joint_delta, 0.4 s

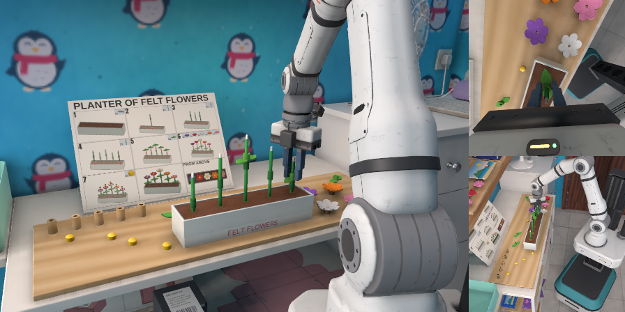R joints 85 19 114 0 47 46, 104 -460 122, 1 0 -100, -76 65 -1, 19. Torso joints 395. Base. Camera 269 420 454, -2 -95 -31, -100 2 1

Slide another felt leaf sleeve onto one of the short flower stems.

R500506504500489500499 B500500500
